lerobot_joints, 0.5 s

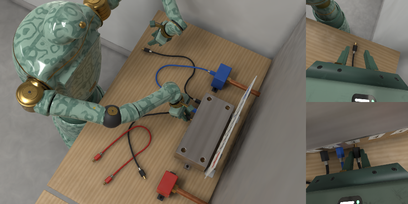R joints 91 -11 -103 52 -140 78 52, 619 83 876, 48 -1 -88, 0 -100 1, 21. L joints 108 74 -111 118 -110 123 -172, 297 343 950, -54 -7 -84, -12 99 0, 44. Torso joints 299. Base. Camera 708 -504 2415, -16 35 -92, 88 47 2
{"right_j1.pos": 90.6, "right_j2.pos": -11.1, "right_j3.pos": -103.2, "right_j4.pos": 52.1, "right_j5.pos": -139.5, "right_j6.pos": 77.7, "right_j7.pos": 51.6, "right_grip.pos": 19, "left_j1.pos": 107.8, "left_j2.pos": 73.6, "left_j3.pos": -110.7, "left_j4.pos": 118.2, "left_j5.pos": -110.5, "left_j6.pos": 123.3, "left_j7.pos": -171.8, "left_grip.pos": 40, "t1.pos": 299.0, "forward.pos": 0.0, "left.pos": 0.0, "turn_left.pos": 0.0}

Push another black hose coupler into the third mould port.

{"right_j1.pos": 88.6, "right_j2.pos": -16.2, "right_j3.pos": -101.5, "right_j4.pos": 37.8, "right_j5.pos": -136.6, "right_j6.pos": 73.8, "right_j7.pos": 43.8, "right_grip.pos": 0, "left_j1.pos": 107.6, "left_j2.pos": 73.1, "left_j3.pos": -110.8, "left_j4.pos": 117.3, "left_j5.pos": -110.4, "left_j6.pos": 123.2, "left_j7.pos": -172.3, "left_grip.pos": 40, "t1.pos": 298.9, "forward.pos": -0.4, "left.pos": -0.1, "turn_left.pos": 0.0}
